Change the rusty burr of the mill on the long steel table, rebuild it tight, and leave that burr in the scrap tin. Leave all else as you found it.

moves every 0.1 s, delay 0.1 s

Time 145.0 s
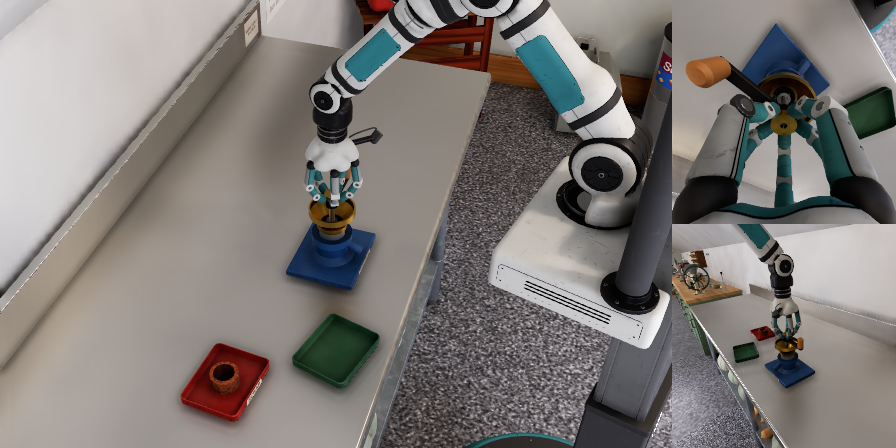C541 R499789603500600500447500415026t500479646i520493645m513516645r488517646l480494645e563654571

R502498501500519500500t500510495i488505494m490489493r508487493l515502493
R502498500500532500500i487505493r508487492l516502492
R502498500500545500500t500512493i484506490m488486490r510484489l519503489
R502498501500551500500t500514492i482506489m486484488r512482488l521503488
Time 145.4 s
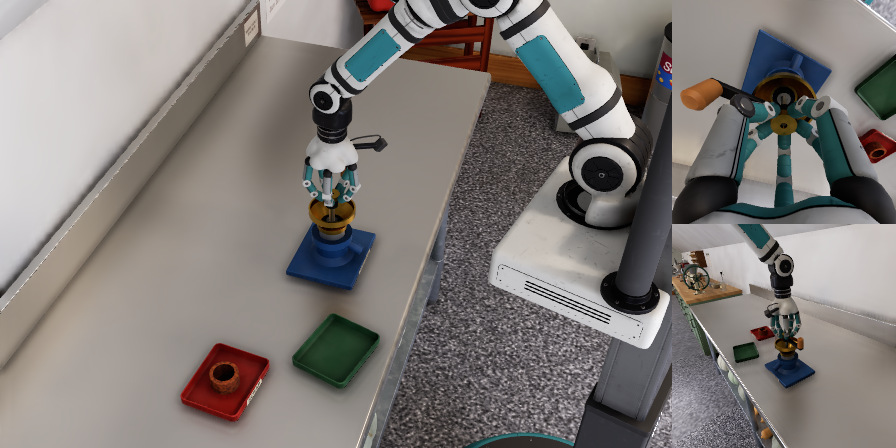C541 R499789603500600500421500438026t500479646i520493645m513517645r488517646l480494646e563654571

R502498501500553500500t500516491i480507487m485483486r513481486l523504486
R502498500500553500500
R502497500500553500500r513480486l523504486
R502497501500553500500m484483487l524504486
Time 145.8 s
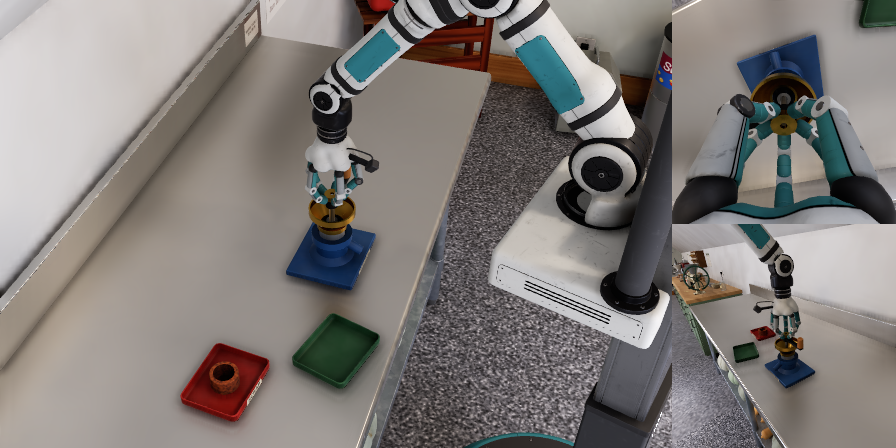C541 R499789603500600500400500501026t500479645i519494645m513516645r488517646l480494645e563654571

R502497501500553500500i479507487m484483486
R502497500500552500500
R502497500500550500500
R502497500500540500500
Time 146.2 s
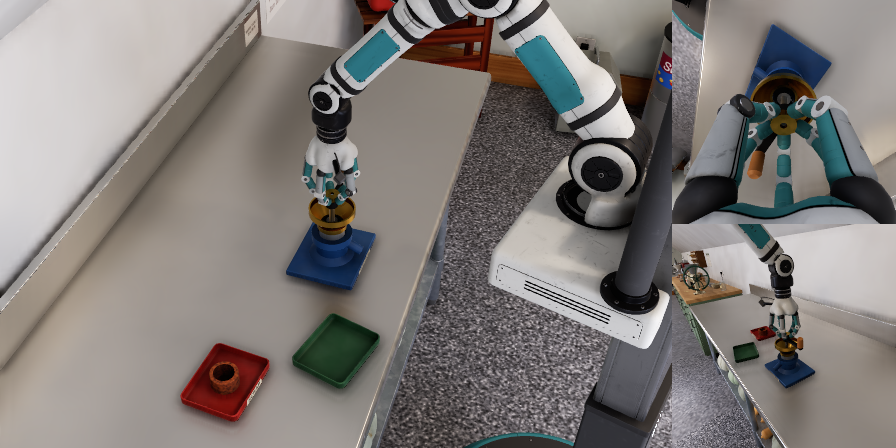C541 R499789603500600500436500577026t500479645i519494645m512516645r488517645l480494645e563654571

R502497500500528501500
R502497500500521501500
R502497500500519500500t500514492i482506489m486486489r512483488l521502488
R502497500500515500500t500516491i480507488m485484488r513482487l523503487
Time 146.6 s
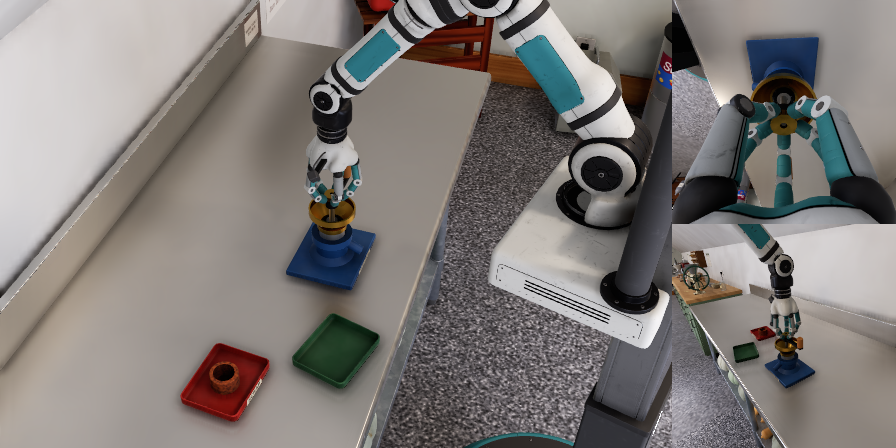C541 R499789603500600500479500598026t500479645i519494645m512516645r488517645l480494645e563654571

R502497500500510500500i479507487m484483487r514481486l524504486
R502497500500507500500
R502497500500506500500r513480486
R502497500500506500500
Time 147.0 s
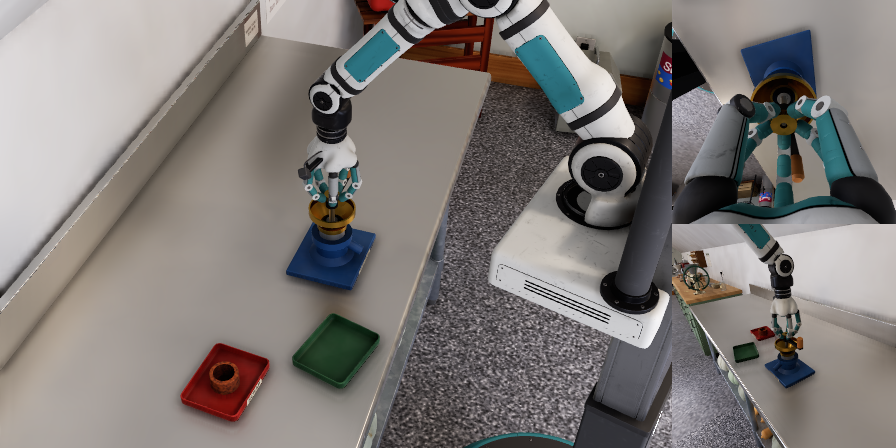C541 R499789603500600500496500600026t500479645i519493645m513516645r488517645l480494645e563654571

R502497500500507500500
R502497500500507500500
R502497500500507500500
R502497500500507500500i480507488m484484487r513481487l524503486
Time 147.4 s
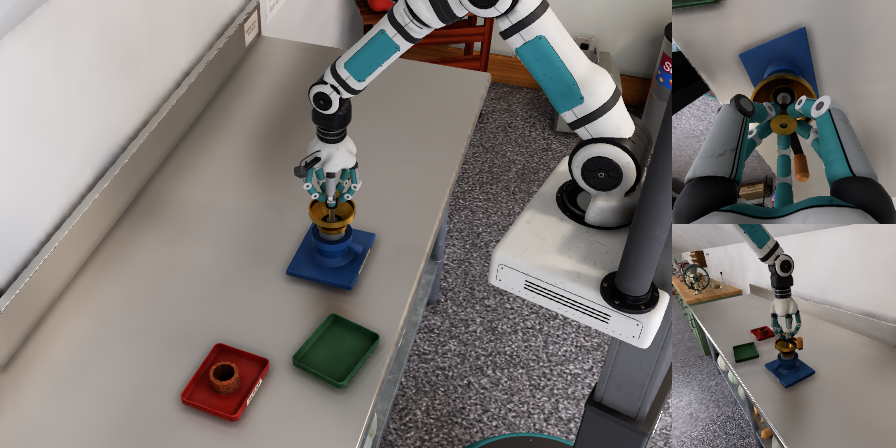C541 R499789603501600500506500600026t500479645i519493645m513516645r488517645l480494645e563654571

R502497500500507500500
R502497500500506501500
R502497500500507501500
R502497500500513500500
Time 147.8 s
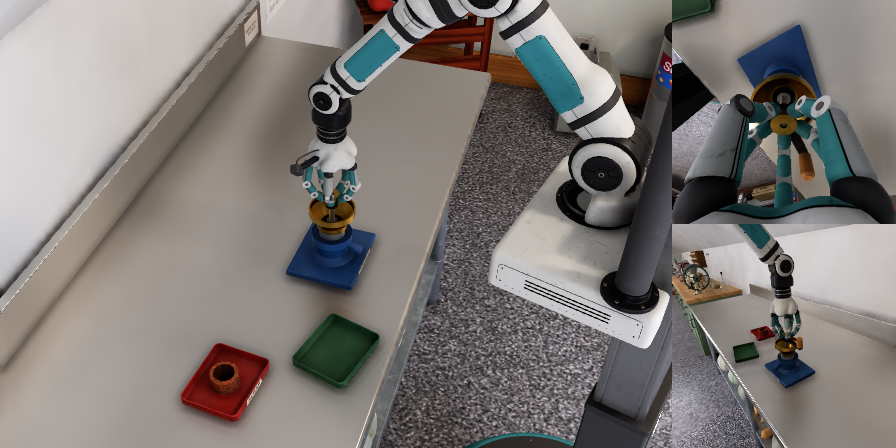C541 R499789603500600500515500599026t500479645i519493645m513516645r488517646l480494645e563654571

R502497500500518500500
R502497500500520500500m484485487r512481487l523502486
R502497500500520500500
R501497500500521500500
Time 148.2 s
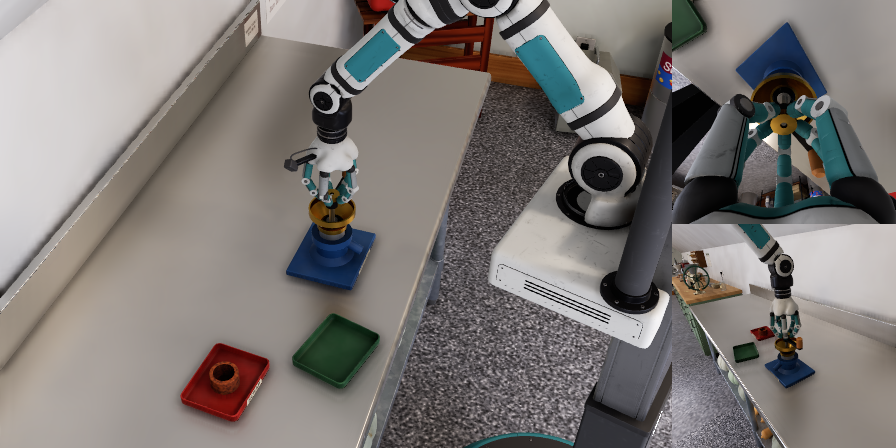C541 R499789603500600500537500593026t500479645i519492645m513516645r489517645l480494645e563654571

R501497500500520500500
R501497500500515500500i481510488r510481488l524500487
R501497500500510501500
R501499500500498500500r508480488l524498487
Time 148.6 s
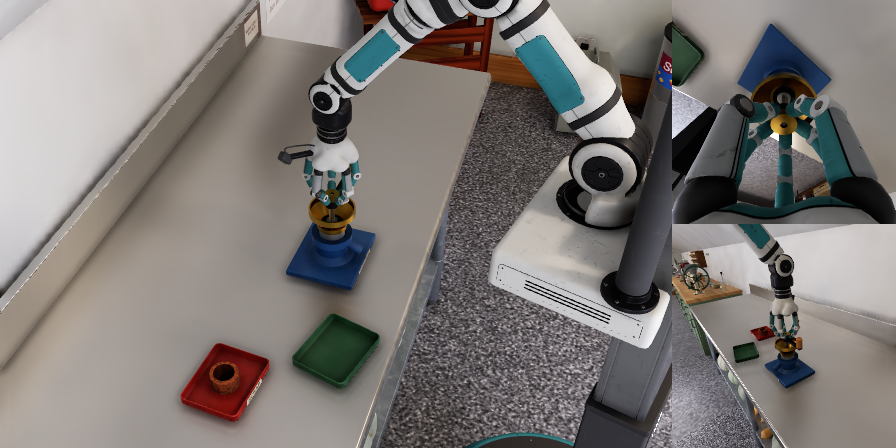C541 R499789603501600500560499580025t500479645i519491645m513516645r490517645l480495645e562654571

hold
hold
hold
Ri481511488
R502499500500502500500
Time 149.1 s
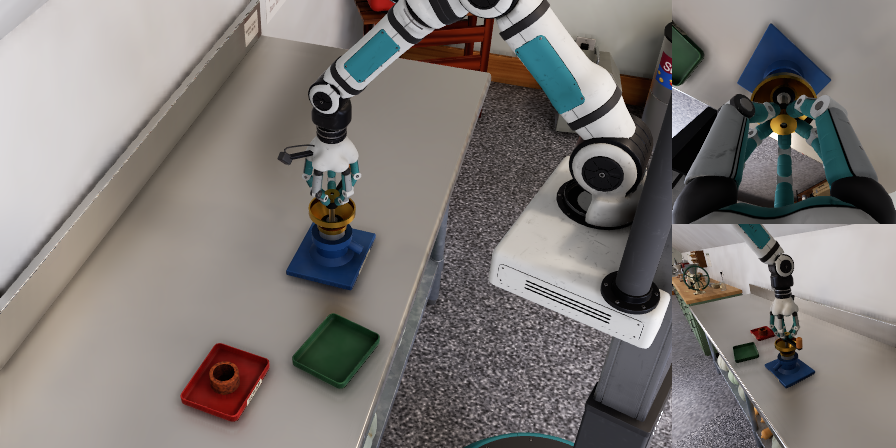C541 R499789603501600500558499581025t500479645i519492645m513516645r489517645l480494645e562654571

R502499500500504501500
R502499500500508501500
R501499500500514501500m484486488r508480488l524497487
R501498500500517500500
